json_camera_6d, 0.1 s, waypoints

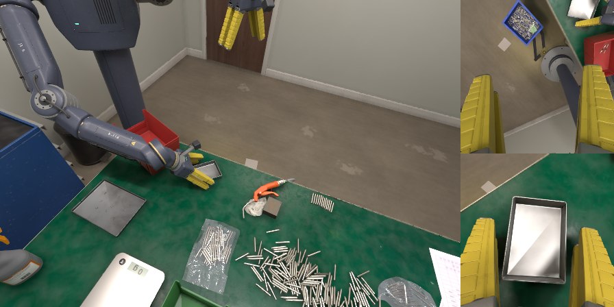R -102 73 902, 58 29 76, 39 72 -58, 105. L 38 -354 718, -7 65 76, -77 44 -45, 110. Camera 756, 7 -65 -76
{"right": {"position": [-0.102, 0.073, 0.902], "rotation": [0.712, -0.633, -0.304, 0.390, 0.716, -0.578], "gripper": 0.105}, "left": {"position": [0.038, -0.354, 0.718], "rotation": [0.629, 0.618, -0.473, -0.775, 0.443, -0.452], "gripper": 0.110}}

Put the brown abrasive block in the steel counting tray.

{"right": {"position": [-0.102, 0.073, 0.902], "rotation": [0.714, -0.631, -0.304, 0.388, 0.718, -0.578], "gripper": 0.105}, "left": {"position": [0.038, -0.355, 0.718], "rotation": [0.628, 0.618, -0.473, -0.775, 0.442, -0.451], "gripper": 0.110}}
